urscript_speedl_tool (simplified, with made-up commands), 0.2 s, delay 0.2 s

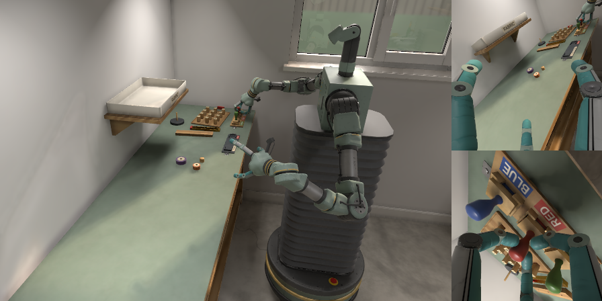R 103 818 2016, -46 84 27, -4 29 -96, 22, tips 0 -21 132, 13 8 129, -18 11 133. L 81 635 1114, -56 18 81, 82 -4 57, 142, tips 0 82 147, 71 -41 147, -71 -41 147. Base. Camera 875, 1 48 88, 100 -2 0

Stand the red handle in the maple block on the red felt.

right: speedl(in_tool([-0.005, -0.001, -0.004, -0.08, 0.09, -0.17]), a=5)
right: rq_move(194)
right: set_thumb([0.000, -0.021, 0.000])
right: set_index([0.025, 0.012, 0.002])
right: set_middle([-0.021, 0.014, 0.001])
left: speedl(in_tool([0.000, 0.000, 0.000, 0.00, 0.00, 0.00]), a=5)
left: rq_move(0)
left: set_thumb([0.000, 0.000, 0.000])
left: set_index([0.000, 0.000, 0.000])
left: set_middle([0.000, 0.000, 0.000])
set_base([0.000, 0.000, 0.00])
